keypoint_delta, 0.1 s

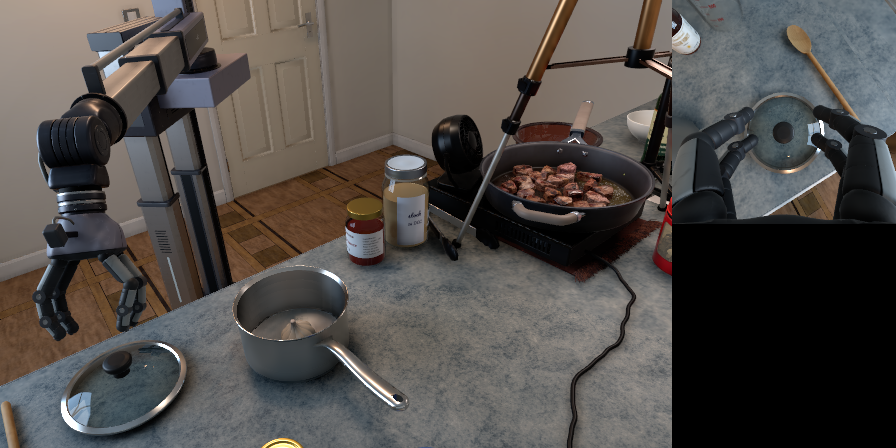R -357 429 509, 5 87 -49, -99 0 -11, 65, tips 18 -41 147, 18 41 146, -18 41 147, -18 -40 147. Camera 1475, -4 50 86, 100 7 0

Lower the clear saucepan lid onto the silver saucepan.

R500505500t500500500i500500500m500500500r500499500
